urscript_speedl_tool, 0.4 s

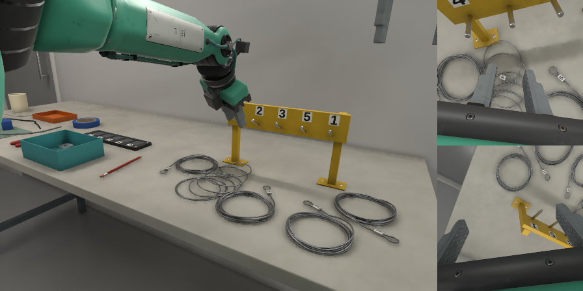R 346 -30 540, 0 100 0, -99 0 -14, 110. L 44 156 668, 31 79 53, 64 24 -73, 33. Camera 333, 1 32 95, 100 -2 0

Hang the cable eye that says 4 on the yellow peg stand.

speedl(in_tool([0.000, 0.000, 0.000, 0.00, 0.00, 0.00]), a=5) # right
rq_move(0) # right
speedl(in_tool([-0.052, -0.016, 0.048, -0.14, -0.21, 1.34]), a=5) # left
rq_move(199) # left
